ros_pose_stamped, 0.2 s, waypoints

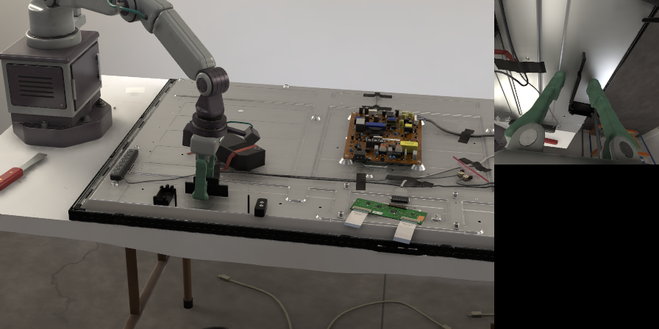R 431 -343 62, -10 2 -99, -1 -100 -1, 38. Camera 772 -1705 809, -17 88 -45, 98 18 0
pose: {position: {x: 0.4306, y: -0.3428, z: 0.0623}, orientation: {x: -0.999, y: 0.005, z: 0.051, w: 0.007}}
gripper: {position: 0.0383}

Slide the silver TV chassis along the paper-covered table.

pose: {position: {x: 0.4315, y: -0.3426, z: 0.0573}, orientation: {x: -0.999, y: 0.004, z: 0.050, w: 0.006}}
gripper: {position: 0.0353}
